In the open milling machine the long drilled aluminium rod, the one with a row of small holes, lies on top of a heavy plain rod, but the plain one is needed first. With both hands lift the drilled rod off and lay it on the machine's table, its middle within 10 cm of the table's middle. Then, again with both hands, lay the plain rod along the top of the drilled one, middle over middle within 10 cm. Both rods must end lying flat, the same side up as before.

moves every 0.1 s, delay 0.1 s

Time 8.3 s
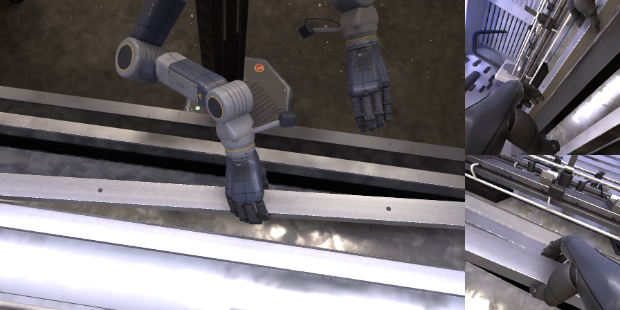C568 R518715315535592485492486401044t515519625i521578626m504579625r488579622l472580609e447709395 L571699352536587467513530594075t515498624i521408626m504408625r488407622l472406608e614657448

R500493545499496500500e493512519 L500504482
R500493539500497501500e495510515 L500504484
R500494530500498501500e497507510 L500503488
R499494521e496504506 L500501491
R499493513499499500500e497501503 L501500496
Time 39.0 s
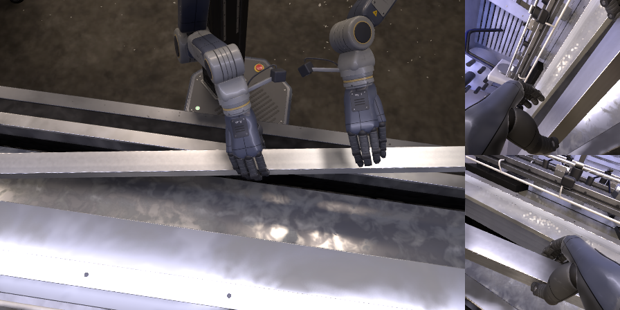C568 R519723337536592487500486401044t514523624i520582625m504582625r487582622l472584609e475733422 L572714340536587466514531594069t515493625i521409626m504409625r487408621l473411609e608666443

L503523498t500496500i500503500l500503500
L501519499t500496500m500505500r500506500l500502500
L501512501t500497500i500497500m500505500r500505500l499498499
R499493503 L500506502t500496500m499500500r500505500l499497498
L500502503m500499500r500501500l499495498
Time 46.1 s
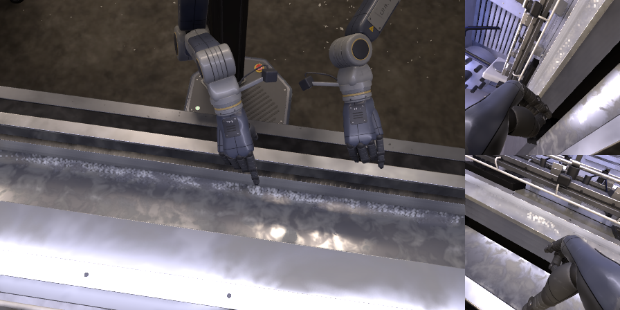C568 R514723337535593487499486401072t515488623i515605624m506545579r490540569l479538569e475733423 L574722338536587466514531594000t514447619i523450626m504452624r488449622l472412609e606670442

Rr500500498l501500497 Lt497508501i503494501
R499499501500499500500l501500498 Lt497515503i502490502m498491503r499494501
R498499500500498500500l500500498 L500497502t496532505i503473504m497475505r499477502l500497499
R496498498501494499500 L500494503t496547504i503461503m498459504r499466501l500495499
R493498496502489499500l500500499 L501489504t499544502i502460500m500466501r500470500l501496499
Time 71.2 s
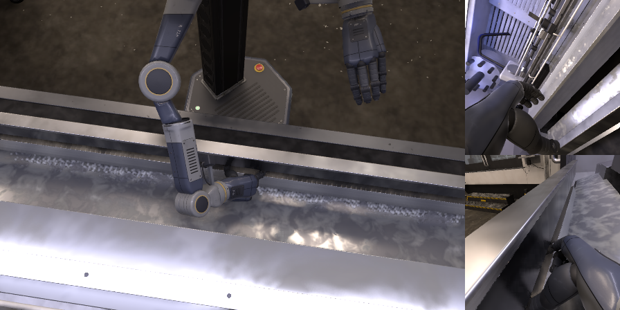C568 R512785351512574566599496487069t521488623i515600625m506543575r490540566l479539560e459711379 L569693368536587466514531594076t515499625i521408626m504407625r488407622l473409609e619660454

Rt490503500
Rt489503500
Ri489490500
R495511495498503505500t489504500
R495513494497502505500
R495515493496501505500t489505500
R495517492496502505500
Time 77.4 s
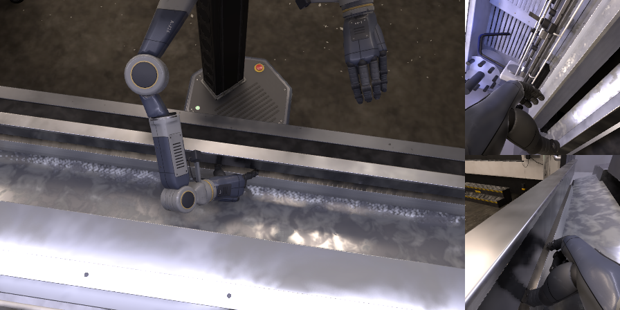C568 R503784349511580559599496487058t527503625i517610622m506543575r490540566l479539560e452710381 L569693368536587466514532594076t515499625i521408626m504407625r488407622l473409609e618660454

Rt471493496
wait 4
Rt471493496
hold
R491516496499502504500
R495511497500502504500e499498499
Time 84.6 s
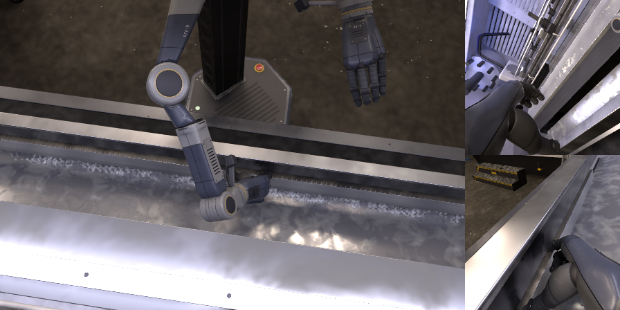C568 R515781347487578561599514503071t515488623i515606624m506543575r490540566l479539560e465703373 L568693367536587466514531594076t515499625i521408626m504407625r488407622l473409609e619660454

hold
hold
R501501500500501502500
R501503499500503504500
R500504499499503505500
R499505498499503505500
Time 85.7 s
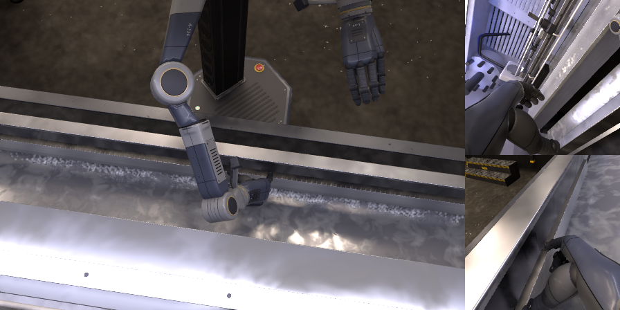C568 R515782346485577562598521497071t515488623i523605624m506543575r490540566l479539560e468703373 L568693367536587466514531594076t515499625i521408626m504407625r488407622l473409609e618660454

Ri487500498
Ri486501498
R499508499499502506500i485501497
R498510497499505508500i484502497
R496512496499507511500
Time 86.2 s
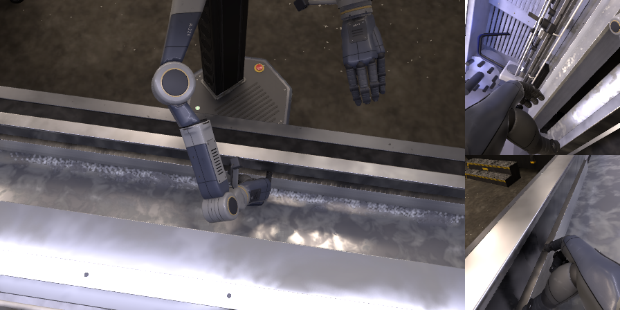C568 R515782346486576563598522496070t515488623i523603625m506543575r490540566l479539560e468703373 L568693368536587466514531594076t515499625i521408626m504407625r488407622l473409609e619660454

R494515494498509513500i482503496
R494517493498510514500i480503496
R494516493498508512500i475503495
R495515493498506510500i468503495
R496513493498506509500i463503495
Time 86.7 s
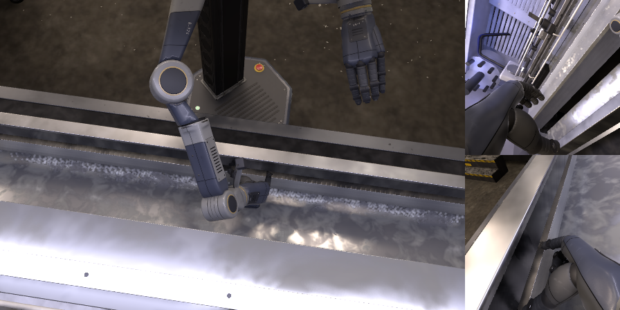C568 R514783345486575565594530486070t515488623i538602624m506543575r490540566l479539560e467703373 L568693368536587466514531594076t515499625i521408626m504407625r488407622l473409609e619660454

R496511494498506508500
R497510495497506507500
R497509495497505506500i456503495
R497508495497505505500
R497508495497505505500
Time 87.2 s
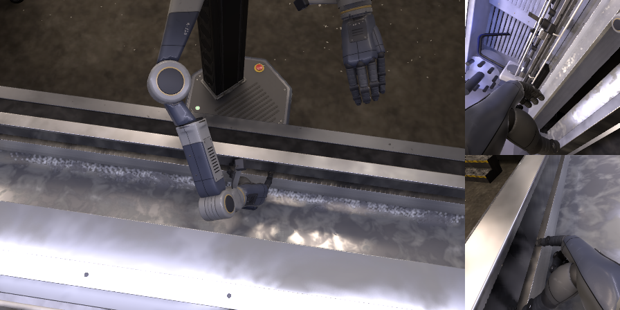C568 R514784344489575565594530482070t515488623i542603623m506543575r490540566l479539560e465703373 L568693368536587466514531594076t515499625i521408626m504407625r488407622l473409609e619660454

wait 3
Ri456500497
Ri456498498
Ri457497498
Ri457495499
Ri458494499
Ri458493499
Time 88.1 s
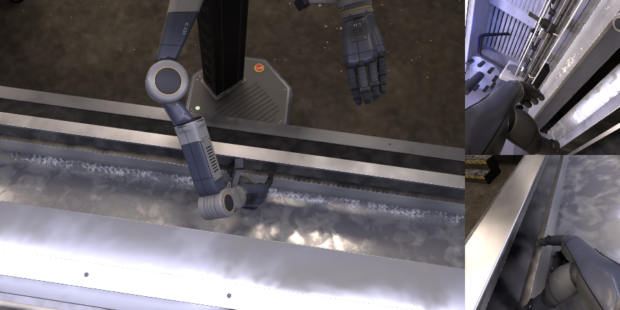C568 R514784344489575565594530481069t515488623i542601624m506543575r490540566l479539560e464703373 L568693368536587466514531594076t515499625i521408626m504407625r488407622l473409609e619660454

Ri459492499
R495508495i459491500
Ri460490500
Ri460489500
Ri461489500
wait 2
Ri461490500
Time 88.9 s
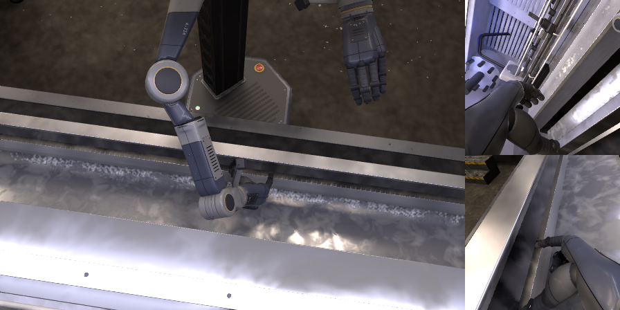C568 R515783344490575565593530480068t515488623i541599625m506543575r490540566l479539560e464703373 L568693368536587466514531594076t515499625i521408626m504407625r488407622l473409609e619660454

hold
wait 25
R494510494498504508500
R495511493499506511500
R494512493
hold
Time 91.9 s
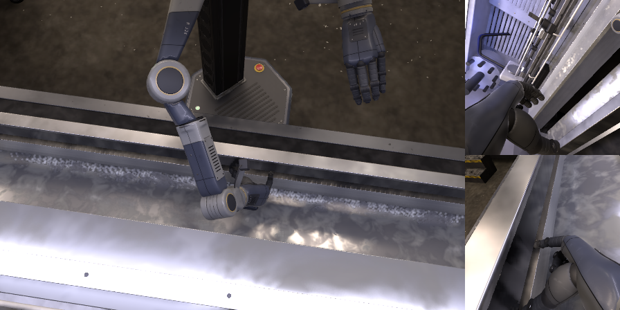C568 R515784344489574566592533478067t515488623i544596625m506543575r490540566l479539560e466703373 L568693368536587466514531594076t515499625i521408626m504407625r488407622l473409609e618660454

hold
hold
hold
hold
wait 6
R495510493498505508500
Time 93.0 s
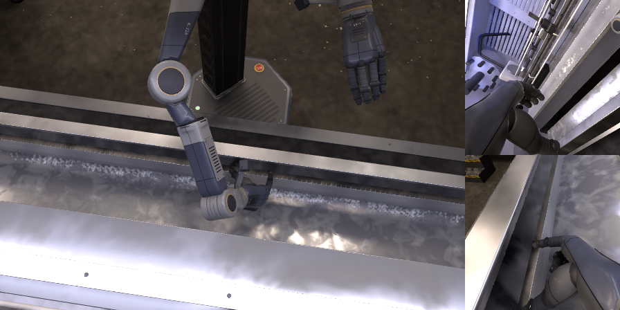C568 R515784344489574566592533478067t515488623i545596625m506543575r490540566l479539560e466703373 L568693368536587466514531594076t515499625i521408626m504407625r488407622l473409609e619660454

R495511492498507510500
R496512491497507510500
R496512490497507509500
R496511489498508509500
R496512488498508510500i453499499e507496497
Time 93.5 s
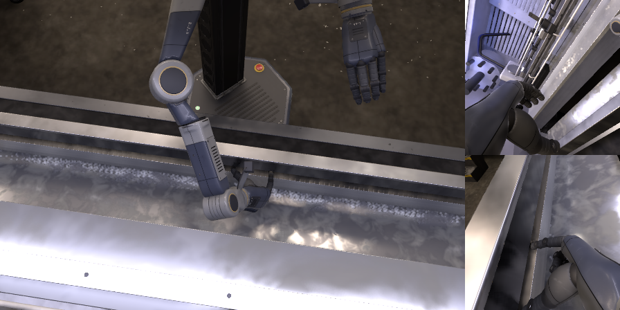C568 R516784343490573568588538472063t515488623i548589625m506543575r490540566l479539560e467703373 L568693368536587466514531594076t515499625i521408626m504407625r488407622l473409609e619660454

Ri453501499e506496497
Ri454503498
R493514490i454504498
Ri454505498
hold
hold
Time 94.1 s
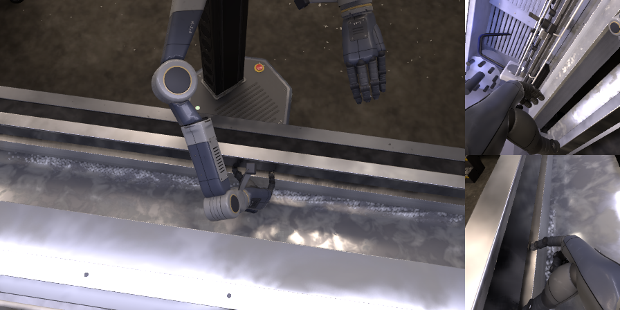C568 R517784342490572569587539472063t515488623i547588625m506543575r490540566l479539560e469702372 L568693368536587466514532594076t515499625i521408626m504407625r488407622l473409609e619660454

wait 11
Ri453504499
hold
hold
hold
Ri453505498
Ri453506498
Ri453507497
hold
R494514490i452508497
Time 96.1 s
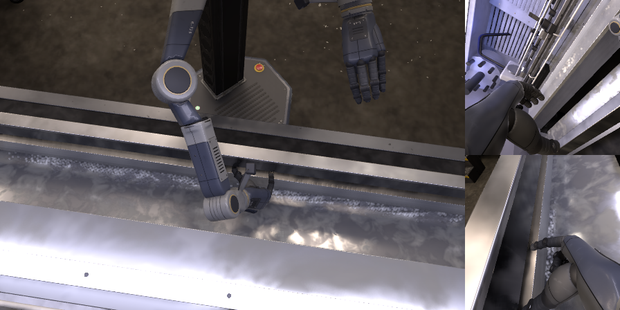C568 R517784342490572569587539472063t515488623i547588625m506543575r490540566l479539560e469702372 L568693368536587466514532594076t515499625i521408626m504407625r488407622l473409609e619660454

hold
Ri452507498
hold
R495514490496505508500i452506498
R494515490
R493515490495506507500
R492515489
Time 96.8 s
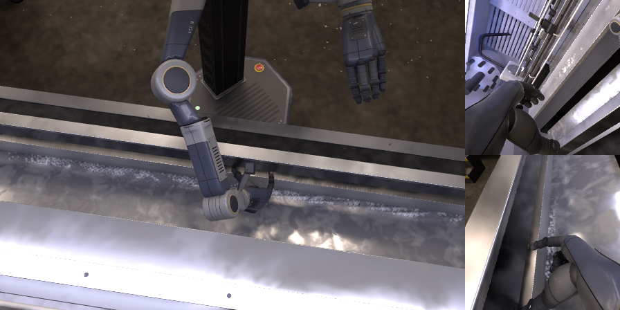C568 R516784343492572568588538471063t515488623i548589625m506543575r490540566l479539560e467702372 L568692368536587466514532594076t515499625i521408626m504407625r488407622l473409609e619660454

R492515489495506507500i452507498
R492515488495506507500
R492515488
R493515488496506508500
hold
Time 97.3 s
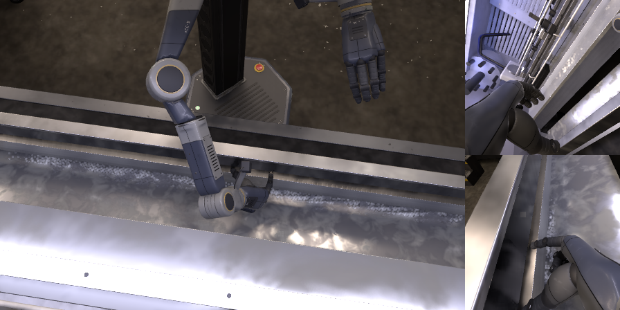C568 R516784343494574567588535469064t515488623i549591625m506543575r490540566l479539560e465703373 L568692368536587466514532594076t515499625i521408626m504407625r488407622l473409609e619660454

hold
hold
Ri451506498
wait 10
Ri451505498
hold
hold
Ri451504498
hold
Ri451503499
hold
Ri452502499
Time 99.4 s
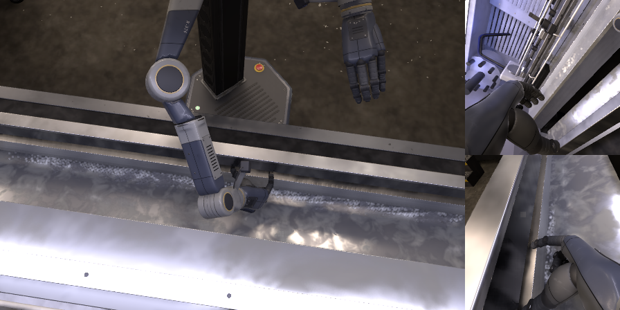C568 R516784342494574567588535469064t515488623i549591625m506543575r490540566l479539560e465703373 L568692368536587466514532594076t515499625i521408626m504407625r488407622l473409609e619660454

Ri452502499
Ri452502499
Ri452501499
hold
Ri452501499
hold
Ri453500500
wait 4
Ri453501499
hold
Ri453502499
R492515488
R492515486
R492516485i452502499
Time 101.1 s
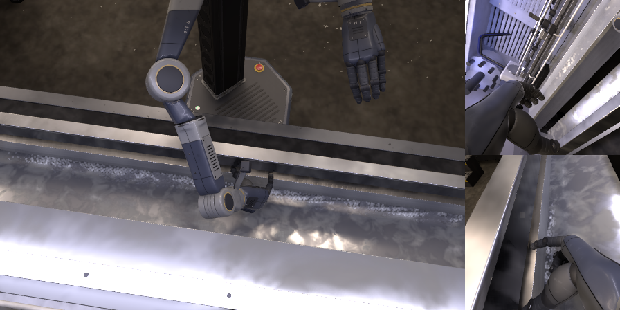C568 R516784342494574568588535469064t515488623i548590625m506543575r490540566l479539560e466703373 L568692368536587466514532594076t515499625i521408626m504407625r488407622l473409609e619660454

hold
hold
hold
Ri452502499
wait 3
Ri452503499
hold
R493516485
R493516484
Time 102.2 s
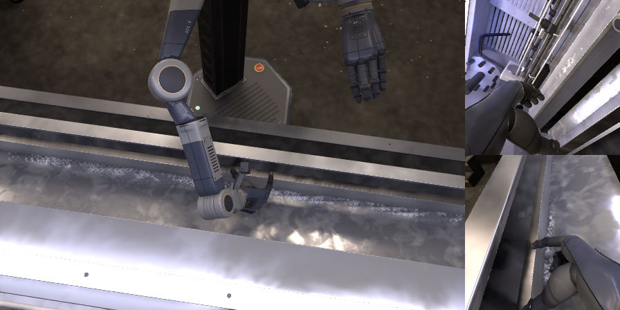C568 R516784342494573568589535470064t515488623i549591625m506543575r490540566l479539560e467703373 L568692369536587466514532594076t515499625i521408626m504407625r488407622l473409609e619660454

R493516484
Ri451504498
hold
hold
hold
Ri451503499
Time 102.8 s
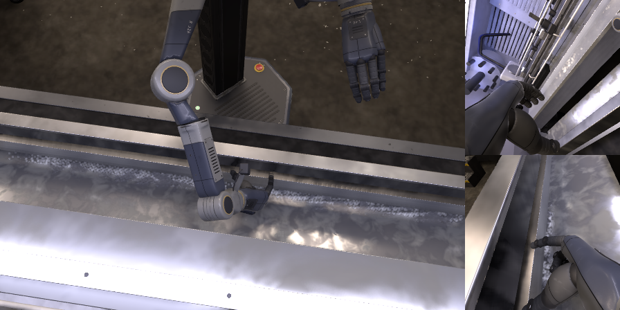C568 R516784341494574567589534470064t515488623i549591624m506543575r490540566l479539560e468704373 L568692369536587465514532594076t515499625i521408626m504407625r488407622l473409609e619660454

Ri451502499
hold
Ri451501499
hold
R492516485
R492516484i452501499
Ri452500500
hold
Ri452499500
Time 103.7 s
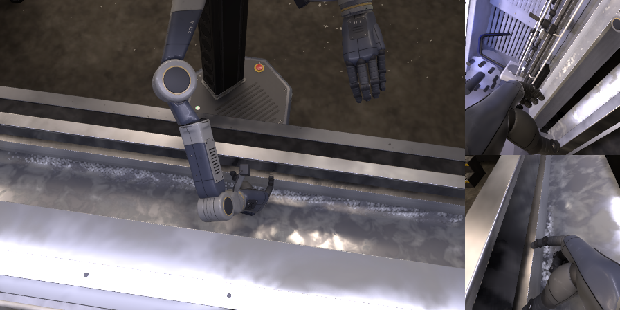C568 R516784341494574568589534470064t515488623i549591624m506543575r490540566l479539560e469704373 L568692369536587465514532594076t515499625i521408626m504407625r488407622l473409609e619660454

hold
hold
R492517486
Ri452500499
hold
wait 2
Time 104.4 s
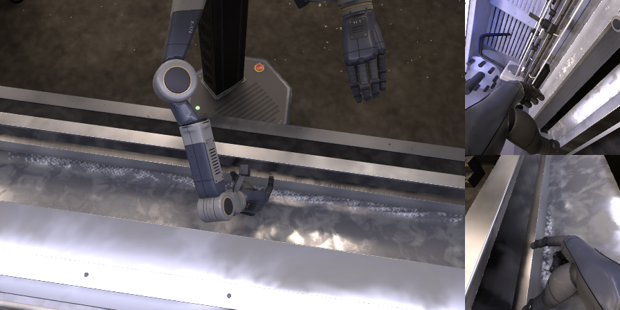C568 R516784340495574568589534470064t515488623i549591624m506543575r490540566l479539560e469704373 L568692369536587465514532594076t515499625i521408626m504407625r488407622l473409609e619660454

R492517485
Ri452499500
R492517486i452498500
R492517486
hold
hold
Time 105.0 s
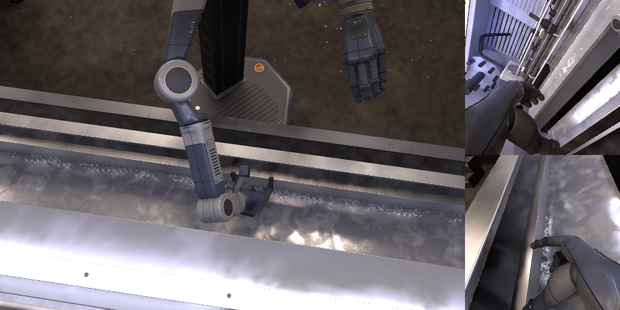C568 R516784340495574567589534470064t515488623i549591624m506543575r490540566l479539560e470704373 L568692369536587465514532594076t515499625i521408626m504407625r488407622l473409609e619660454

Ri453498500
hold
hold
hold
hold
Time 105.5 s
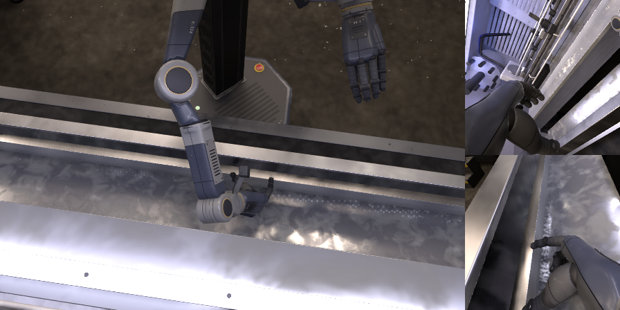C568 R516784339495574567589534469064t515488623i549591625m506543575r490540566l479539560e470704373 L568692369536587466514532594076t515499625i521408626m504407625r488407622l473409609e619660454

R492517487
hold
hold
hold
Ri453498500
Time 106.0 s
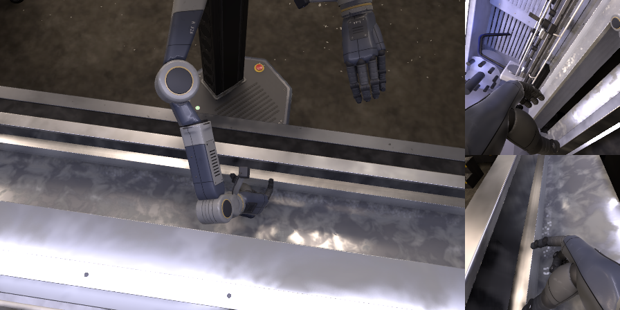C568 R515783338496574567589534469064t515488623i549591625m506543575r490540566l479539560e470704372 L568692368536587466514532594076t515499625i521408626m504407625r488407622l473409609e619660454

hold
hold
hold
hold
hold
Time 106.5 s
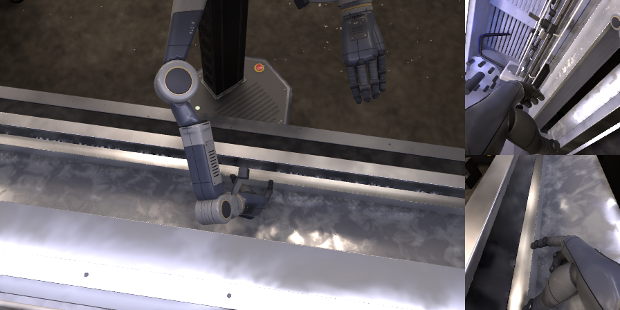C568 R515783338496574567588534467064t515488623i549591625m506543575r490540566l479539560e470704372 L568692368536587466514532594076t515499625i521408626m504407625r488407622l473409609e619660454

hold
hold
hold
hold
R494519495
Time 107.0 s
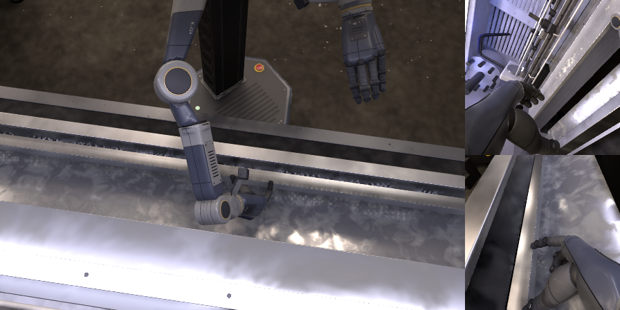C568 R515783337497574567588534467064t515488623i549591625m506543575r490540566l479539560e469704372 L568693368536587466514531594076t515499625i521408626m504407625r488407622l473409609e619660454

hold
hold
hold
hold
hold
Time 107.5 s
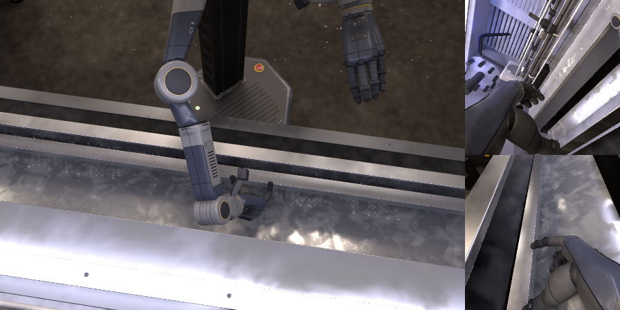C568 R515783337498574567588534466064t515488623i549591625m506543575r490540566l479539560e470704372 L568693368536587466514531594076t515499625i521408626m504407625r488407622l473409609e619660454

hold
hold
hold
hold
hold
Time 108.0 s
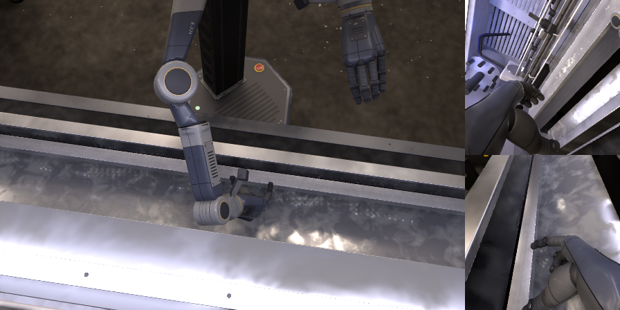C568 R515783336498574567588534465064t515488623i548591625m506543575r490540566l479539560e469703372 L568693368536587466514531594076t515499625i521408626m504407625r488407622l473409609e619660454

hold
hold
hold
hold
hold
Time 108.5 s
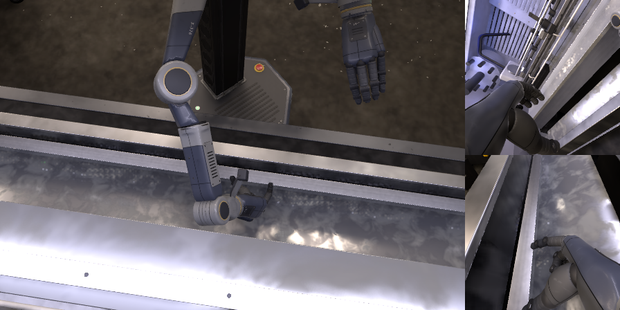C568 R515783336498575567588534465064t515488623i548591625m506543575r490540566l479539560e469703372 L568693368536587466514531594076t515499625i521408626m504407625r488407622l473409609e619660454

Ri453498500
hold
hold
hold
hold
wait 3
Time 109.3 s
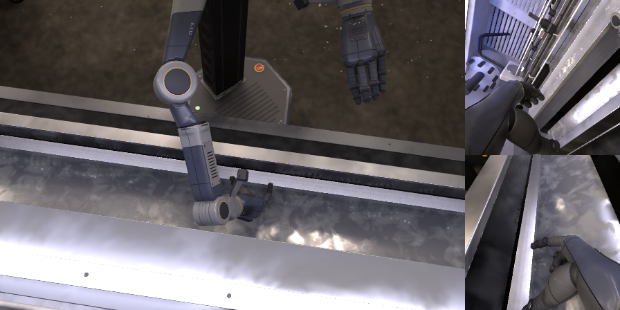C568 R515783336498575567587534465064t515488623i549591625m506543575r490540566l479539560e469703372 L568693368536587466514531594076t515499625i521408626m504407625r488407622l473409609e619660454

hold
hold
hold
hold
hold
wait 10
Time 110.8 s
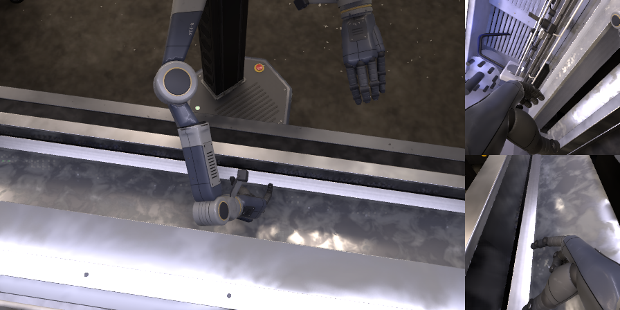C568 R515783336498575566587534464064t515488623i548591625m506543575r490540566l479539560e469703372 L568693368536587466514531594076t515499625i521408626m504407625r488407622l473409609e619660454

hold
hold
hold
hold
hold
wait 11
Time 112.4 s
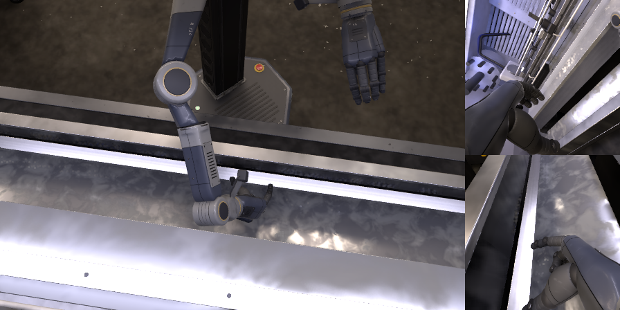C568 R515783335499575566587534464064t515488623i548591625m506543575r490540566l479539560e469703372 L568693368536587466514531594076t515499625i521408626m504407625r488407622l473409609e619660454

hold
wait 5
R496519504
hold
hold
Ri453498500
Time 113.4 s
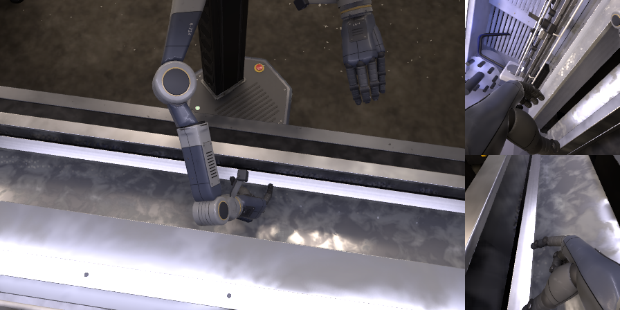C568 R515783336499575566587533464064t515488623i548591625m506543575r490540566l479539560e469703373 L568693368536587466514531594076t515499625i521408626m504407625r488407622l473409609e619660454

hold
hold
hold
hold
hold
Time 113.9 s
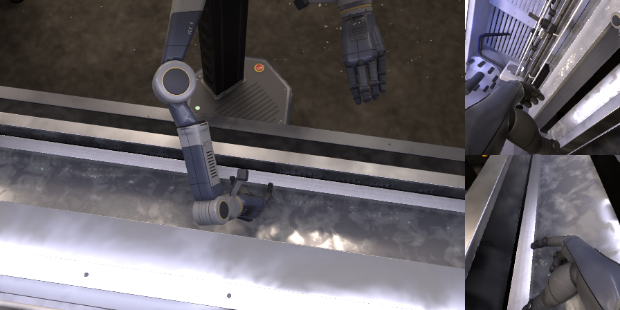C568 R515783336498575566587533465064t515488623i548591625m506543575r490540566l479539560e469703373 L568693368536587466514531594076t515499625i521408626m504407625r488407622l473409609e619660454

R495519501
hold
hold
hold
R495519499
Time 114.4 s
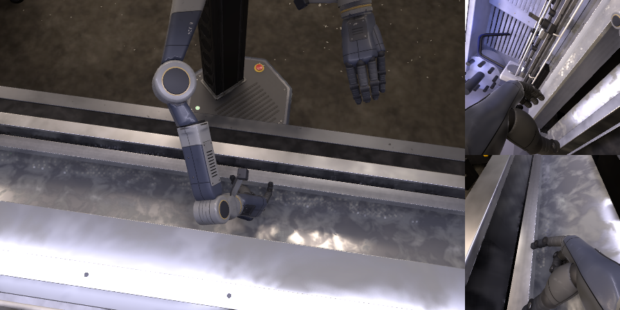C568 R515783337498575567588533465064t515488623i549591625m506543575r490540566l479539560e469703373 L568693368536587466514531594076t515499625i521408626m504407625r488407622l473409609e619660454

hold
hold
hold
hold
hold
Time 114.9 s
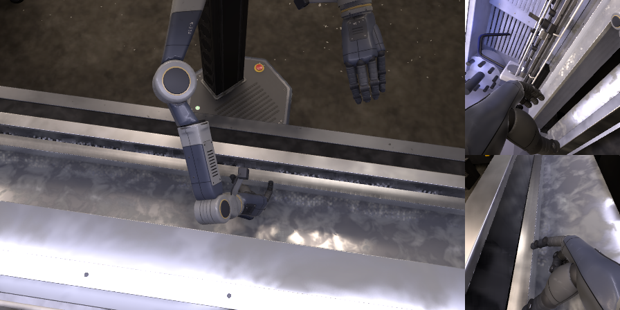C568 R515783338497574567588534466064t515488623i548590625m506543575r490540566l479539560e469703373 L568692368536587466514531594076t515499625i521408626m504407625r488407622l473409609e619660454

hold
hold
hold
hold
hold
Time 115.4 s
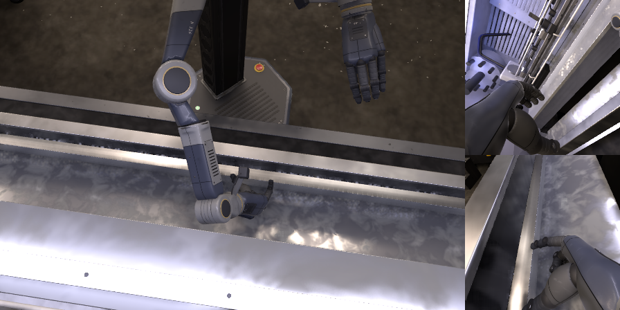C568 R515783338497574567588534467064t515488623i548590625m506543575r490540566l479539560e469704373 L568692368536587466514532594076t515499625i521408626m504407625r488407622l473409609e619660454

R493519495498506511500
R492519496498509511500
R492519495498508510500
hold
hold
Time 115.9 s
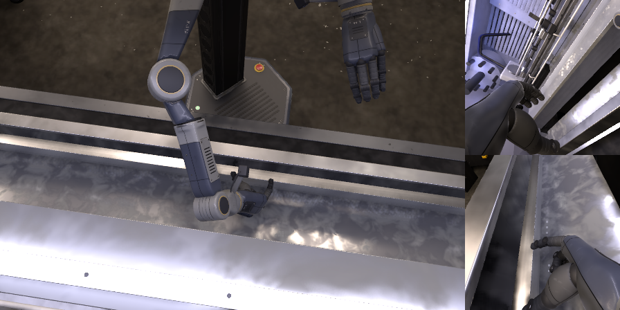C568 R516783339500573568587534464064t515488623i548590625m506543575r490540566l479539560e466704373 L568692368536587466514532594076t515499625i521408626m504407625r488407622l473409609e619660454

hold
hold
R492518491497505511500
hold
hold
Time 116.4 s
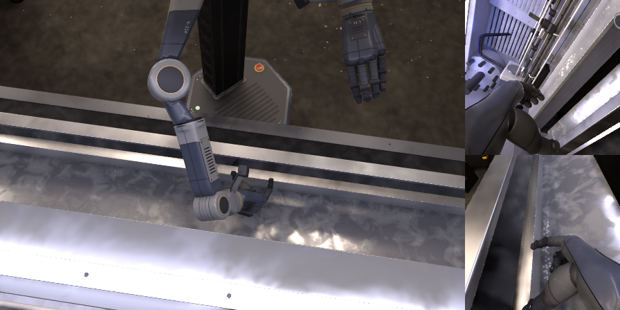C568 R516783340500573568587534463064t515488623i548590625m506543575r490540566l479539560e465704373 L568692368536587466514532594076t515499625i521408626m504407625r488407622l473409609e619660454

hold
hold
R491518493497509510500
R491518495497513510500
R490519496498514510500
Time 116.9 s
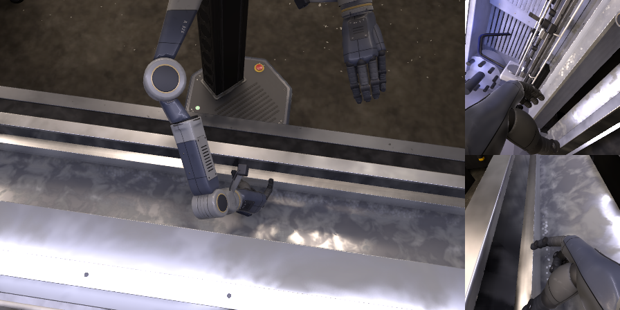C568 R516783340505573568584534458063t515488623i548589625m506543575r490540566l479539560e460703375 L568692368536587466514532594076t515499625i521408626m504407625r488407622l473409609e619660454

R490519496498513510500e485495503
R491519495498510510500
hold
hold
hold
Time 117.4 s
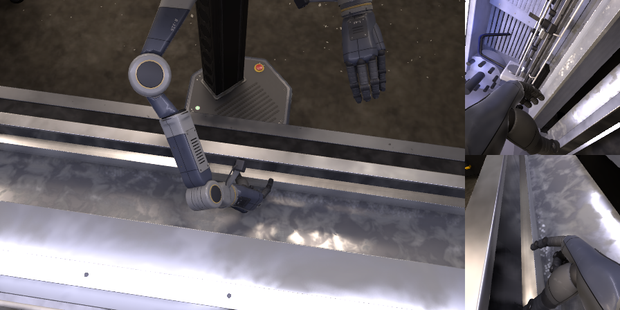C568 R516784341511573567581533451063t515488623i547588625m506543575r490540566l479539560e455703376 L568692369536587466514532594076t515499625i521408626m504407625r488407622l473409609e619660454

hold
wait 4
R490519493499508509500
R490520495499512507500
R490521496500513506500
R490521496501513506500
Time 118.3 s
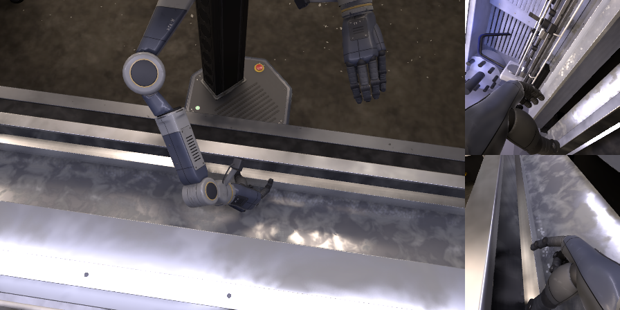C568 R513788341518573565575532442065t515488623i524592627m506543575r490540566l479539560e451705379 L568693368536587466514531594076t515499625i521408626m504407625r488407622l473409609e619660454

Ri485507497
Ri497517497
R496503502499502504500i498522495
R497504501i499523494
Ri500522493
